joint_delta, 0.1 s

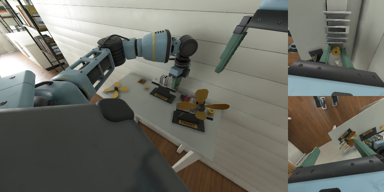R joints 155 1 -85 74 -57 103 -101, 428 56 1162, 0 0 -100, 0 100 0, 110. L joints 125 46 -91 85 93 -92 -46, 583 299 920, 1 0 -100, 100 9 1, 34. Torso joints 361. Base. Head 53 45. Camera 179 65 1264, 43 56 -71, 80 -60 0

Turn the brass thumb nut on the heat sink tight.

L499500500500499501500480
